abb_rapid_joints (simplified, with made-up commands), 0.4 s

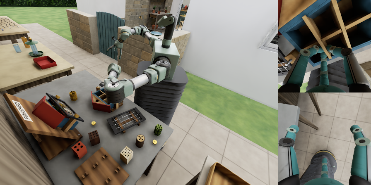R joints 107 63 -100 126 -138 99 -1, 492 -317 198, 46 -10 -88, -73 -60 -31, 142, tips 0 -82 147, 71 41 147, -71 41 147. L joints 85 51 -95 132 -136 104 16, 379 218 63, 6 3 -100, 84 -55 4, 4, tips 0 14 147, 7 -6 145, -5 -6 146. Torso joints 350. Base. Camera 179 963 738, -1 -78 -63, -99 -8 11
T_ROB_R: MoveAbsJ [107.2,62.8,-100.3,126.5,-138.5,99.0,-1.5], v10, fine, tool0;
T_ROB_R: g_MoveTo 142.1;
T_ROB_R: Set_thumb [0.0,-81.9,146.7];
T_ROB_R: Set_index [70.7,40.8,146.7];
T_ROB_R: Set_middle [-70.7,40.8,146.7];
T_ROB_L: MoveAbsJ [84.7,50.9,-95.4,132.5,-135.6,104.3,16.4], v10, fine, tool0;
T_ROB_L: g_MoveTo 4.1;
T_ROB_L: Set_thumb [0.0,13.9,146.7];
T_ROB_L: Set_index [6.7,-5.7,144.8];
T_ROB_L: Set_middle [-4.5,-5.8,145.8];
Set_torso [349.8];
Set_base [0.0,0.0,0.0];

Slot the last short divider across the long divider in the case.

T_ROB_R: Set_thumb [0.0,-81.8,146.7];
T_ROB_R: Set_middle [-70.7,40.8,146.8];
T_ROB_L: MoveAbsJ [88.4,51.4,-93.4,133.1,-131.9,107.2,15.6], v50, fine, tool0;
T_ROB_L: g_MoveTo 19.9;
T_ROB_L: Set_thumb [0.0,22.5,145.9];
T_ROB_L: Set_index [15.3,-9.8,145.1];
T_ROB_L: Set_middle [-16.0,-11.0,146.1];
Set_base [-0.1,0.0,0.0];
